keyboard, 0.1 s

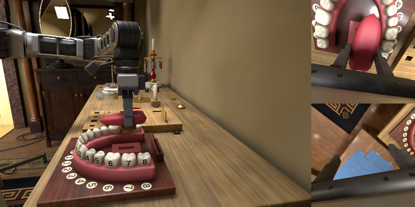R -327 11 201, 0 100 0, 46 0 89, 110. L -71 174 495, 0 100 1, -18 -1 98, 51. Base. Camera 298, 0 26 97, 100 -1 0

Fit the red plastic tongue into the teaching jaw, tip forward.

L> a1 s5 x10
